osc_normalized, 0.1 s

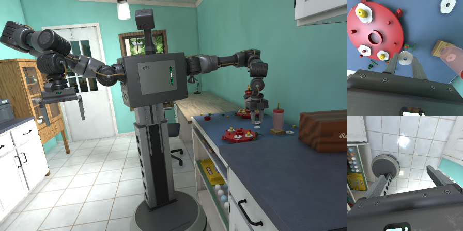R 316 -471 309, 0 0 -100, 0 -100 0, 110. L 377 475 115, 1 1 -100, 29 96 1, 37. Base. Camera 1171 -406 481, -88 40 -25, 44 89 -10

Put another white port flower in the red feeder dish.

[0.000, 0.000, 0.000, 0.000, 0.000, 0.000, -1.00, -0.038, -0.051, -0.041, 0.000, 0.000, 0.000, 0.42, 0.000, 0.000, 0.000]
